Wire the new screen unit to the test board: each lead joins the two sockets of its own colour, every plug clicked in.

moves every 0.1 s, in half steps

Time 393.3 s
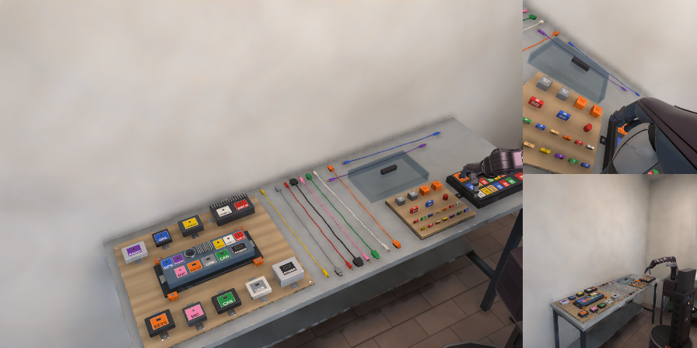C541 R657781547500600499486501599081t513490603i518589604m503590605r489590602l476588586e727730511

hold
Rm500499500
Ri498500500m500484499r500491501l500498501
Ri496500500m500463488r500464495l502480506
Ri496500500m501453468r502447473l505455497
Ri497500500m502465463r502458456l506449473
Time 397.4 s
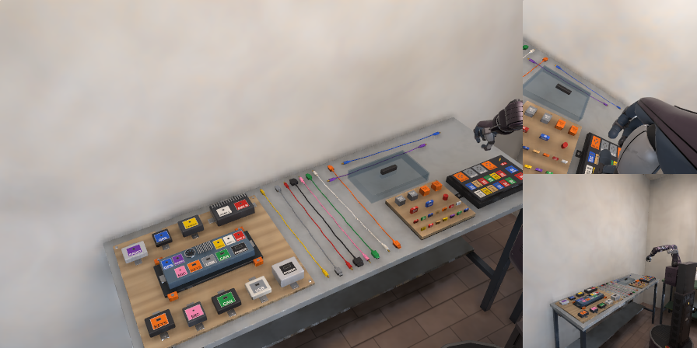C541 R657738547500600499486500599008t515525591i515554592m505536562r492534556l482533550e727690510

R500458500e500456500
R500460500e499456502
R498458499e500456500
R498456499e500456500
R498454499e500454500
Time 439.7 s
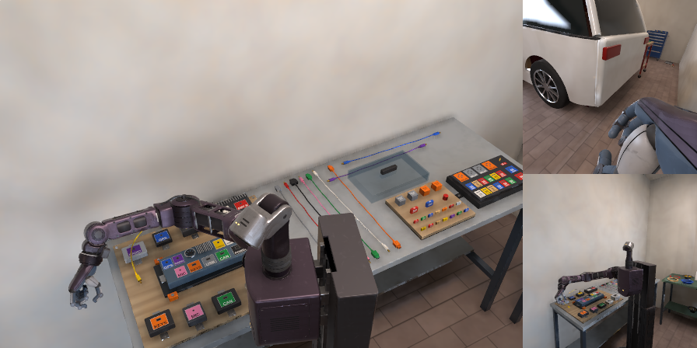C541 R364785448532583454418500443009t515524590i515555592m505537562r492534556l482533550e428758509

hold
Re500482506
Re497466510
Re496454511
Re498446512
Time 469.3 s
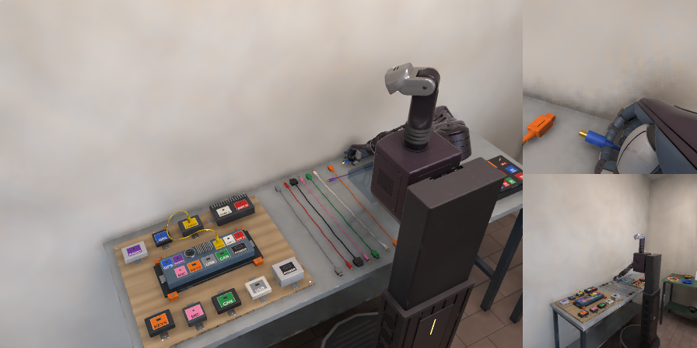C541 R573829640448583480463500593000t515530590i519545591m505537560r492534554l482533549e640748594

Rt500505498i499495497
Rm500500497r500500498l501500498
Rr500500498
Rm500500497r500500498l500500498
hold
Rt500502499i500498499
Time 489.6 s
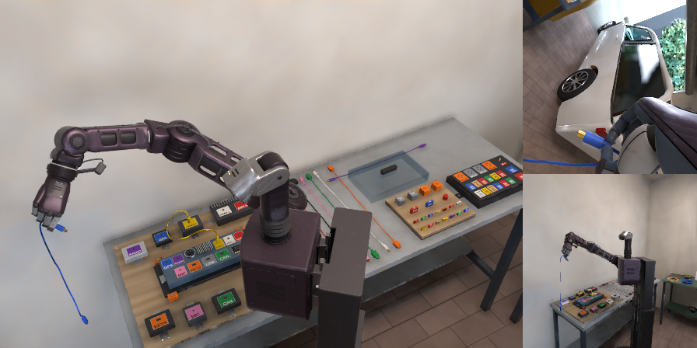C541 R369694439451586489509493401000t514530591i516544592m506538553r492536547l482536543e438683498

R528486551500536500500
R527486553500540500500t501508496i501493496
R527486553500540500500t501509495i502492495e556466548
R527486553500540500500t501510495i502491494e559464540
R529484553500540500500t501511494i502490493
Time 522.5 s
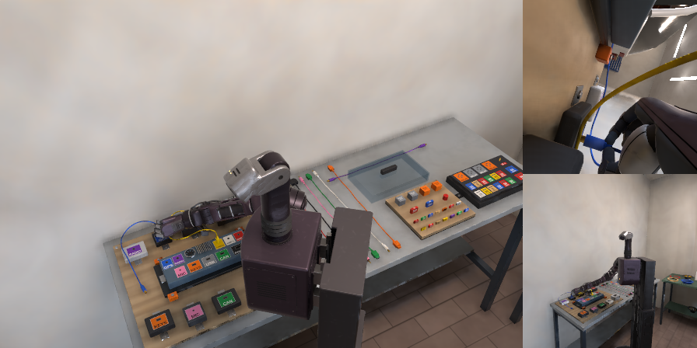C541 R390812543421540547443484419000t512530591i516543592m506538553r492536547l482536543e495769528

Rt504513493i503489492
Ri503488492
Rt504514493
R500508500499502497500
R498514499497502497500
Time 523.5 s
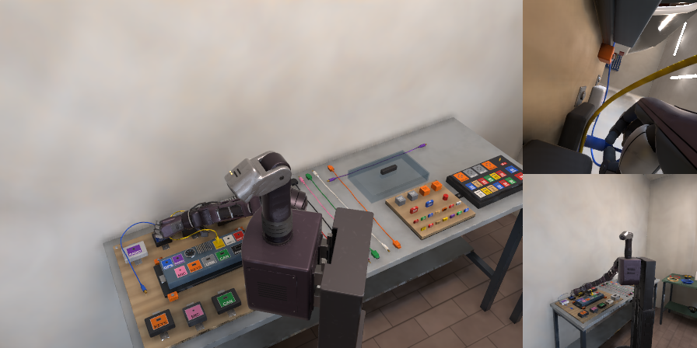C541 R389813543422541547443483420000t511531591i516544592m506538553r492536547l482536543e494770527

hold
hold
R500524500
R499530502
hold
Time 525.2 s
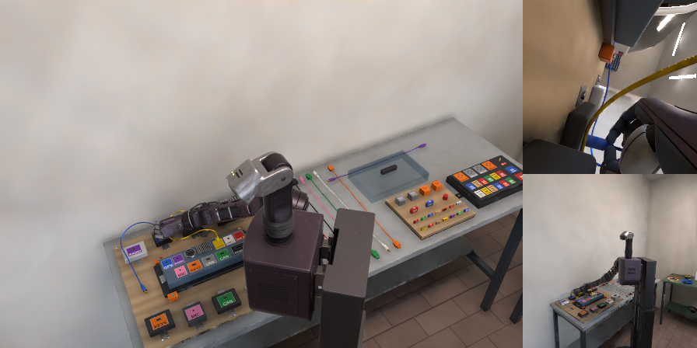C541 R389814544421540547443483420000t511532590i516545591m506538553r492536547l482536543e493770527

hold
hold
hold
hold
hold
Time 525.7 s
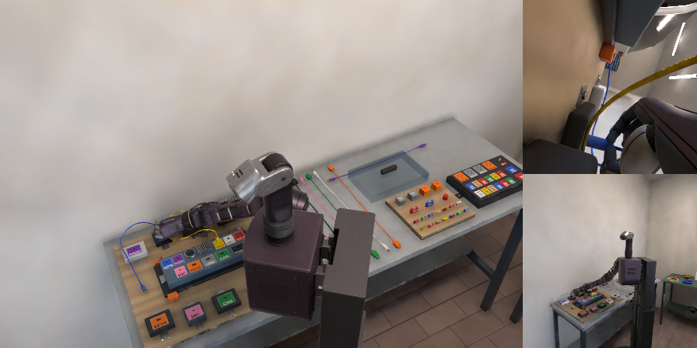C541 R389814544421540547443483420000t511532590i516545591m506538553r492536547l482536543e493771527

hold
hold
hold
hold
hold
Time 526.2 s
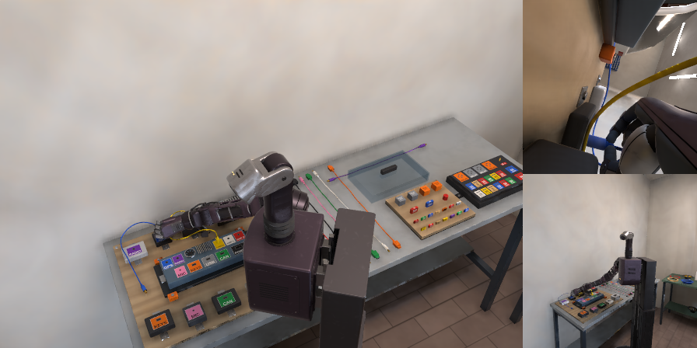C541 R389814544421540547443483420000t511532590i516545591m506538553r492536547l482536543e493771527

R498532499
R498524499
R498516499
R498508499
R496502499
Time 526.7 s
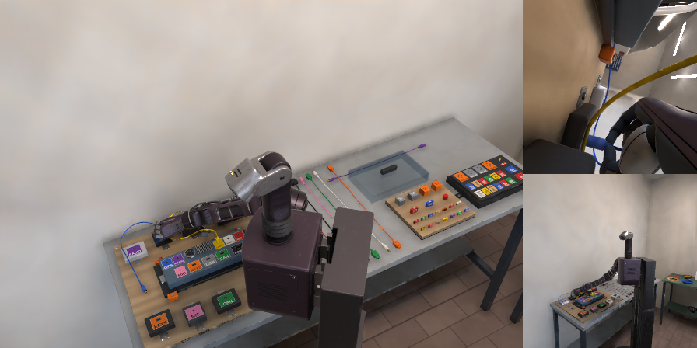C541 R390814544422541547443483420000t511532590i516544591m506538553r492536547l482536543e494770528

R496496499
R496494499
hold
hold
R498496499
hold
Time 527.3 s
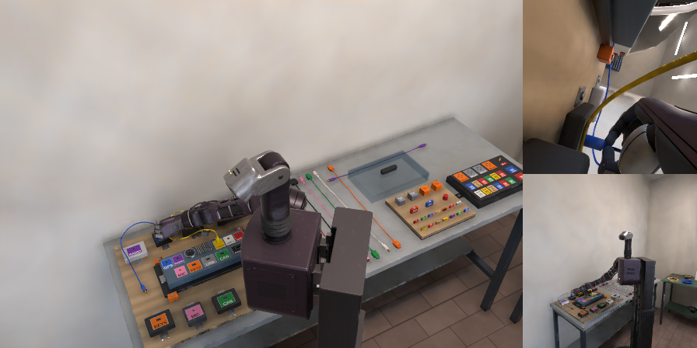C541 R390813543422542547443484420000t512530591i516543592m506538553r492536547l482536543e495769528

R499496497
hold
hold
R501498498
hold
hold
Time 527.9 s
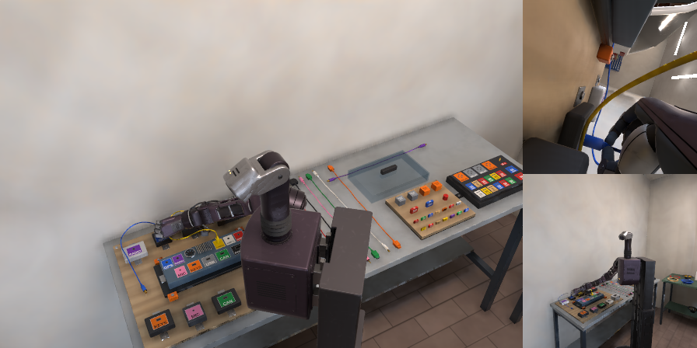C541 R390813544422542547443484420000t513530591i516543592m506538553r492536547l482536543e495769528

hold
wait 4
Rt503513492
R501500498t503508495i501495496m500500502r500500501l501498502
Rt502500498i500505499m499499506r500498506l501497504
Rt502497499i499509500m499499508r500498505l501498506
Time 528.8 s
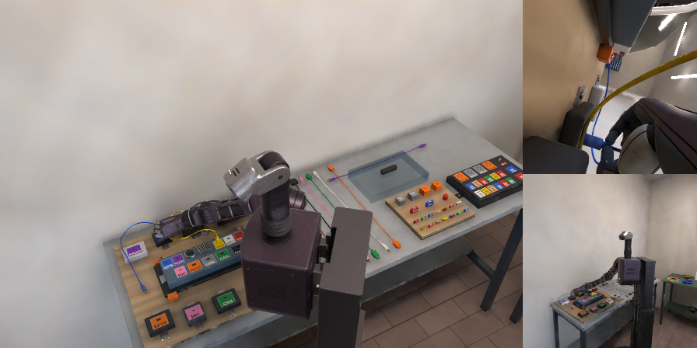C541 R390813544422541547443484420000t514529591i516546591m505537557r492535550l482533546e495769528

Rt501496500i499510501l500499505
Rm500500504r500500502
Ri499502500
Rt500500499i500499500r500500502l500500501
Rt500501500m500500501
Rr500500502
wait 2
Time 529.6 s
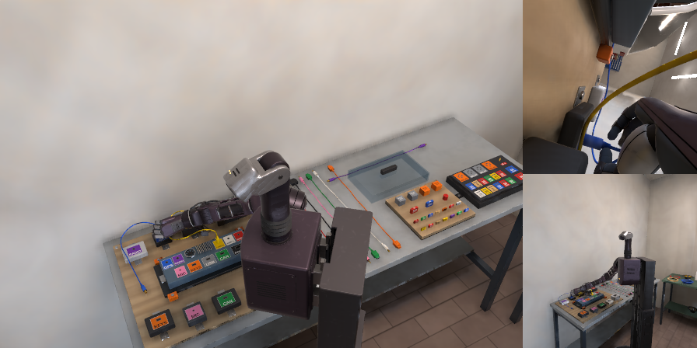C541 R390813544422542547443484420005t515527591i515552592m505537562r492534555l482533550e495769528

R516490488
R532478479
R537458476
R527440481
R514418490
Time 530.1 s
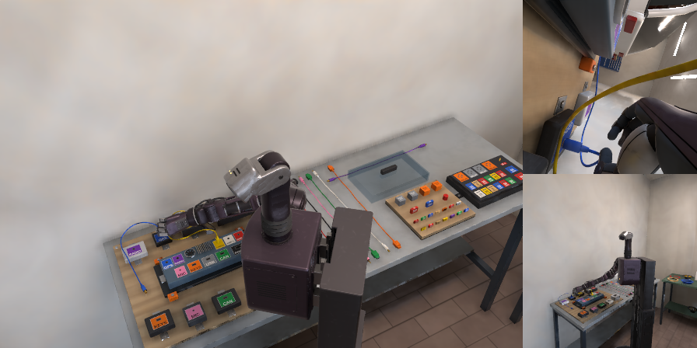C541 R396806540422542547442484420005t515527591i515552592m505537562r492534555l482533550e503765532

R506400496
R501404498
R499422497
R499454497
hold
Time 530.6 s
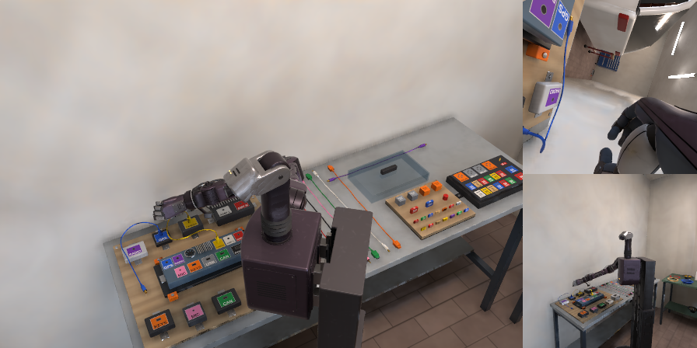C541 R396786539422542547443484420005t515527591i515552592m505537562r492534555l482533550e506751541

hold
hold
B499499500
B494493500
B485483500
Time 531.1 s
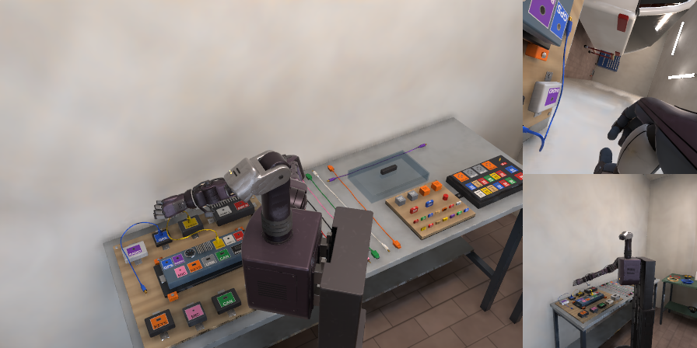C541 R398786540422542547443484420005t515527591i515552592m505537562r492534555l482533550e508750541

B478476501
B479477501
B488486500
hold
hold
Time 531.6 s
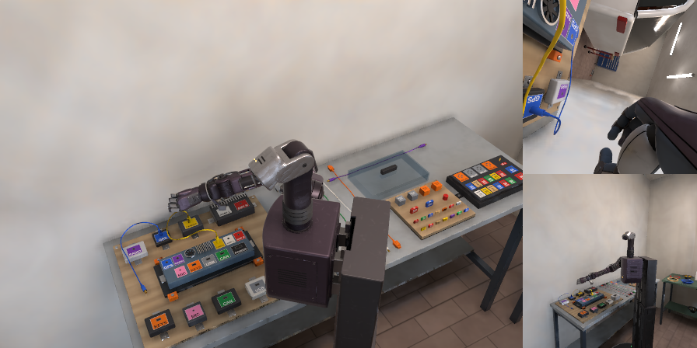C541 R407786547422542547443484420005t515527591i515552592m505537562r492534555l482533550e517750548

hold
hold
hold
hold
R499500497
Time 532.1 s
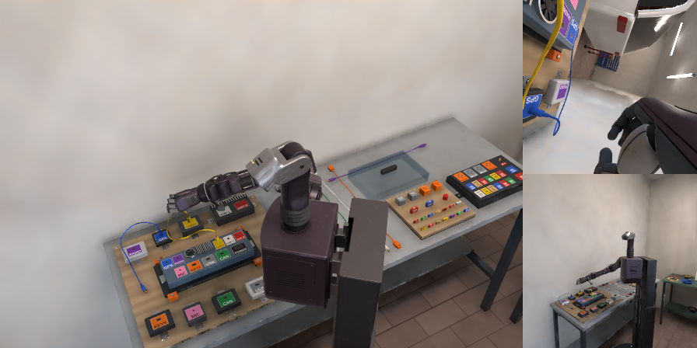C541 R407786546422542547443484420005t515527591i515552592m505537562r492534555l482533550e517750548

hold
hold
hold
hold
Re501500504
hold
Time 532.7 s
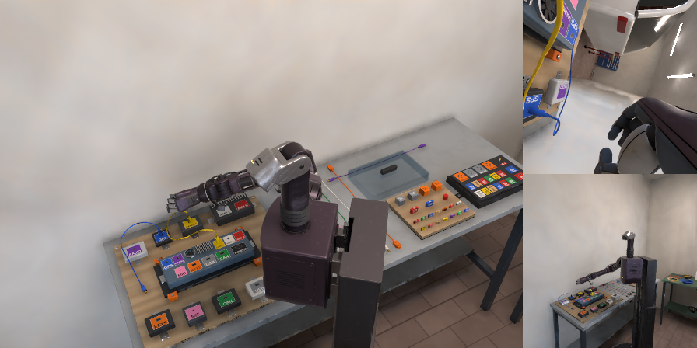C541 R407786546422542547443484420005t515527591i515552592m505537562r492534555l482533550e517750548

R499498497e501502509
Re501504509
R501500498e503506511
Re501504511
Re500504513
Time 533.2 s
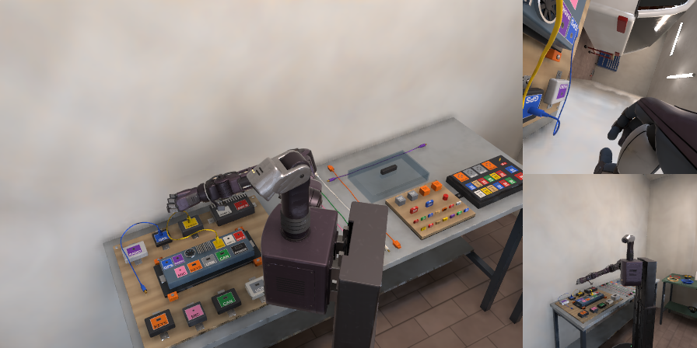C541 R407785547422542547443484420005t515527591i515552592m505537562r492534555l482533550e517752550

Re500504513
Re500506513
Re501506511
Re501506511
R499498497e499506508
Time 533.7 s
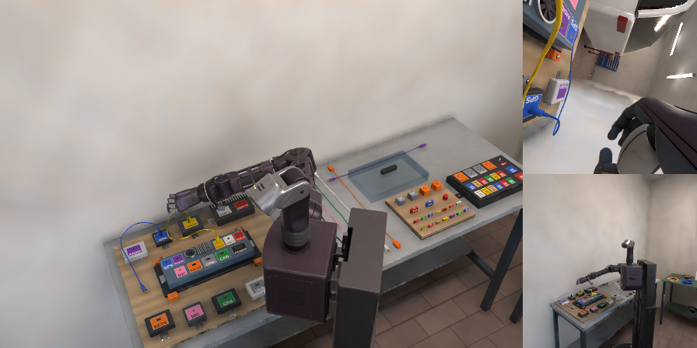C541 R407786547422542547443484420005t515527591i515552592m505537562r492534555l482533550e517753553

Re500508506
Re500506506
Re503510505
Re503512505
Re503518503
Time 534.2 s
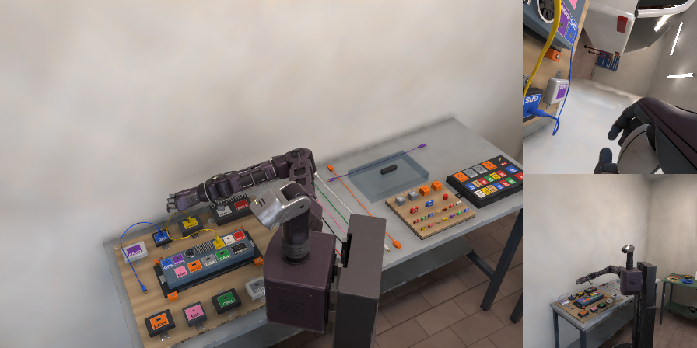C541 R407785546422542547443484420005t515527591i515552592m505537562r492534555l482533550e518755554

Re503520503
Re504522501
Re504520501
R501502498e502516501
Re502512501
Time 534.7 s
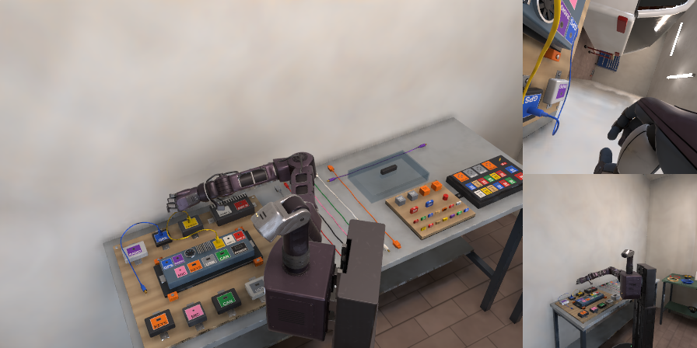C541 R407785546422542547443484420005t515527591i515552592m505537562r492534555l482533550e518760555

Re500510500
R499502497e500508500
hold
hold
hold
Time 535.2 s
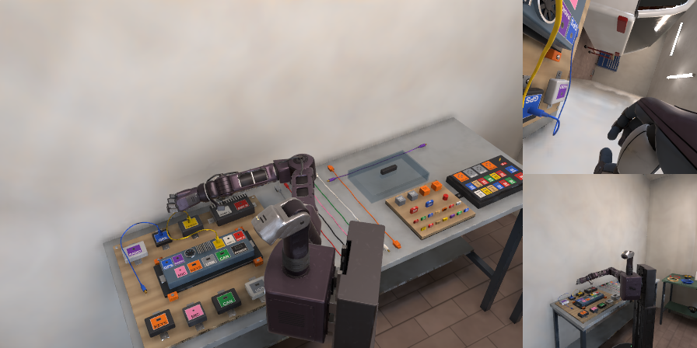C541 R407786546422542547443484420005t515527591i515552592m505537562r492534555l482533550e519761555

R493502489494502494500t500498500i500502500
R486502477486502485500
R479502466479502474500
R477504459476502469500t500499500
R474504456472502468500
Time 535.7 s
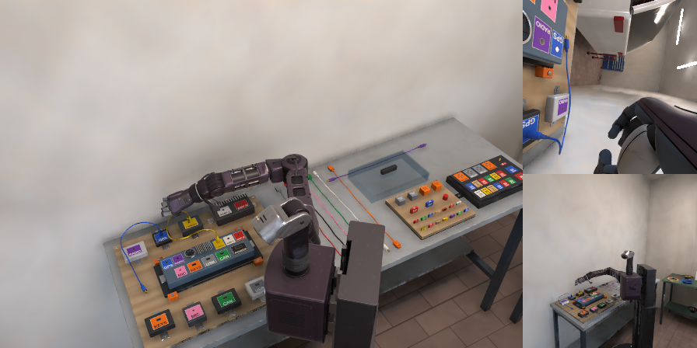C541 R403787540432561541438482423008t514525591i515554592m505537563r492534555l482533550e512762555

R474506456472502468500e446494499
R474504456472502468500
R474504458472504468500
R474506458472504468500
R474506458472504470500
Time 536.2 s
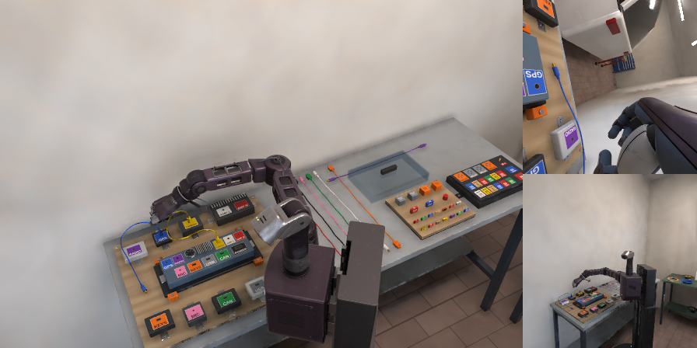C541 R398789529453585524432482429008t514525591i515554592m505537563r492534555l482533550e498760554

R474506458474502471500
R474506458472502468500
R474506458472504468500
R474506458472504468500
R474506458472504470500
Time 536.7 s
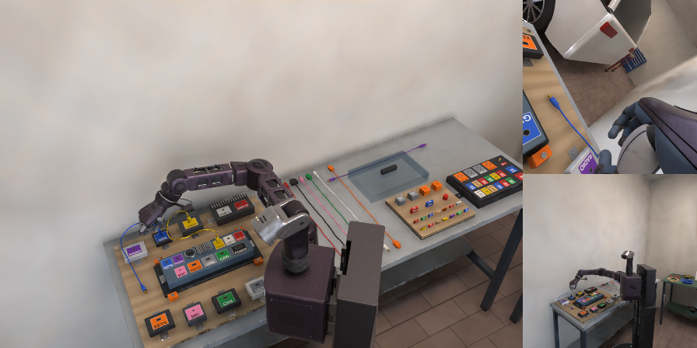C541 R392791519478597503426485435008t514525591i515554592m505537563r492534555l482533550e483760549

R473508460474502471500
R475510460474502469500
R476510458472502468500
R474508458472504470500e442496465
R473508460474504471500e444500459
